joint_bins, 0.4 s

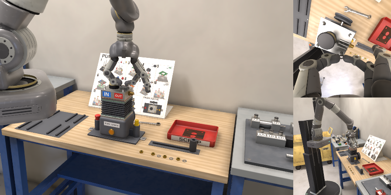R joints 21 23 49 124 -39 51 55, 457 160 1017, 0 0 -100, 92 -40 0, 7, tips 0 -18 158, 30 98 175, 0 13 160, -30 94 176. Torso joints 822. Base. Camera 46 -879 1354, 42 85 -33, 90 -43 4

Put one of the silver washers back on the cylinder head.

126 130 126 128 126 126 130 0 128 128 128 128 128 128 128 128 128 128 128 128 128 128 128 128
